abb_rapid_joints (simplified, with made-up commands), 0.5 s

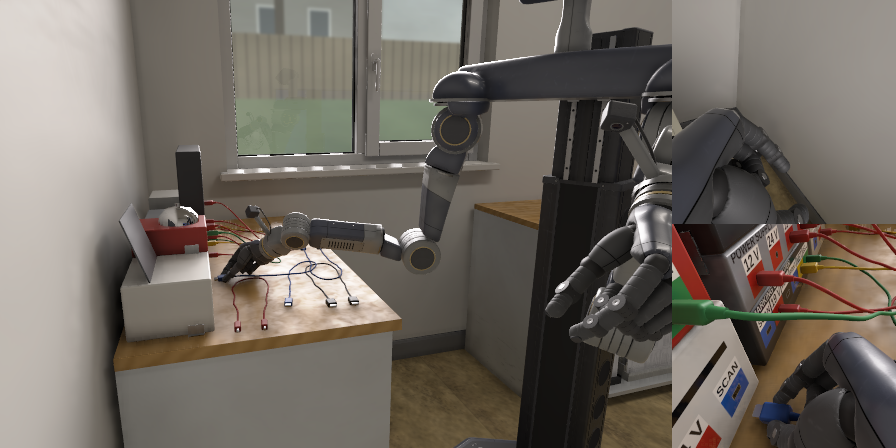R joints 58 18 -23 80 -29 -50 105, 468 -609 776, 68 -27 -68, -37 -93 0, 5, tips 11 32 124, 16 59 126, 7 45 62, -10 43 55, -22 42 51. L joints -1 27 20 121 4 -91 47, 526 266 995, 56 -47 -68, -65 -76 -1, 18, tips 15 -24 124, 15 -71 125, 6 -43 74, -10 -40 66, -21 -39 60. Torso joints 522. Base. Camera 934 437 1175, -60 -76 -23, -79 62 0
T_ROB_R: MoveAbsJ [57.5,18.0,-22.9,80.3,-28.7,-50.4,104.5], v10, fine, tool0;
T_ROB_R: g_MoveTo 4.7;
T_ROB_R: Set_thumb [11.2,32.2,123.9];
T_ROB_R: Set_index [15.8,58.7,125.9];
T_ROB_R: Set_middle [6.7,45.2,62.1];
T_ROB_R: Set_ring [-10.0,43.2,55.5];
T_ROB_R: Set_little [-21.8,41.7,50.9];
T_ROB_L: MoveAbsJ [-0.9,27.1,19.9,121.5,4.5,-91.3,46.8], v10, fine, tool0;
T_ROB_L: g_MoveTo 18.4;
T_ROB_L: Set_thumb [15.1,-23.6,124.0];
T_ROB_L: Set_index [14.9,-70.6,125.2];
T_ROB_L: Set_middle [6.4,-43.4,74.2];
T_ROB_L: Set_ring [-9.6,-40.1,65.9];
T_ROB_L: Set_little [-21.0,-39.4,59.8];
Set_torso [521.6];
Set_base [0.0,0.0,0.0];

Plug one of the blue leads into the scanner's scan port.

T_ROB_R: MoveAbsJ [57.4,18.0,-22.9,80.1,-29.0,-50.4,104.9], v10, fine, tool0;
T_ROB_R: g_MoveTo 8.4;
T_ROB_R: Set_thumb [11.3,29.2,124.1];
T_ROB_R: Set_index [15.5,61.9,126.3];
T_ROB_R: Set_middle [6.6,45.3,62.2];
T_ROB_R: Set_ring [-10.1,43.4,55.2];
T_ROB_R: Set_little [-21.2,40.9,51.8];
T_ROB_L: MoveAbsJ [-0.9,27.1,19.9,121.4,4.4,-91.3,46.8], v10, fine, tool0;
T_ROB_L: g_MoveTo 18.6;
T_ROB_L: Set_thumb [15.0,-23.6,124.0];
T_ROB_L: Set_index [14.8,-70.9,124.9];
T_ROB_L: Set_middle [6.4,-43.5,74.5];
T_ROB_L: Set_ring [-9.7,-40.4,65.2];
T_ROB_L: Set_little [-20.8,-39.4,60.0];
Set_base [0.1,0.0,0.0];
